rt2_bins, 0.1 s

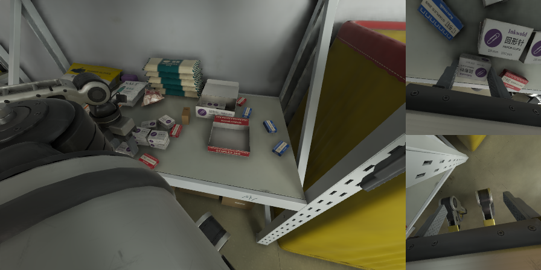R 330 -87 728, 0 0 -100, 0 -100 0, 110. L 130 459 537, 0 0 -100, 49 -87 0, 55. Base. Head 47 46. Camera 95 59 920, 48 51 -72, 73 -69 0

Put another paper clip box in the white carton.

0 128 128 128 128 128 128 0 129 128 140 128 128 128 135 128 128 128 128 128
